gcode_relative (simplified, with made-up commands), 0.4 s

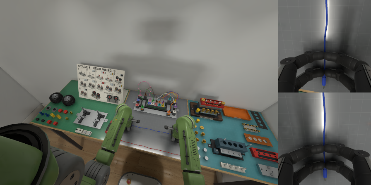R 444 -170 850, 14 0 -99, 99 -2 14, 0, tips 18 -7 131, 18 5 132, -18 7 131, -18 -7 131. L 451 169 852, 15 -1 -99, -99 2 -15, 0, tips 18 5 132, 18 -6 133, -18 -7 131, -18 7 131. Base. Camera 106 16 1635, 65 14 -75, 21 -98 0

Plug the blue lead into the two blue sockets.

T1 G91 G1 X0.6 Y0.0 Z2.3
T2 G91 G1 X0.5 Y0.0 Z1.5
T2 M100 (thumb) 0.0 -7.5 -5.0
T2 M100 (index) 0.0 12.5 -9.7
T2 M100 (middle) 0.0 12.3 -8.5
T2 M100 (ring) 0.0 -12.3 -8.5
